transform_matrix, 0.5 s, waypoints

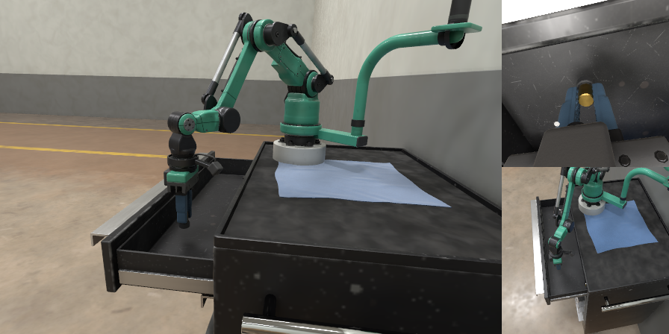R 376 61 59, 1 0 -100, -71 -71 0, 14. Camera 611 577 316, -59 -76 -27, -80 60 3
matrix: 0.705 -0.709 0.009 0.376 -0.709 -0.705 -0.004 0.061 0.009 -0.004 -1.000 0.059; gripper: 0.014

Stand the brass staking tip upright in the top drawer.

matrix: 0.705 -0.709 0.009 0.377 -0.709 -0.706 -0.003 0.061 0.009 -0.004 -1.000 0.028; gripper: 0.000
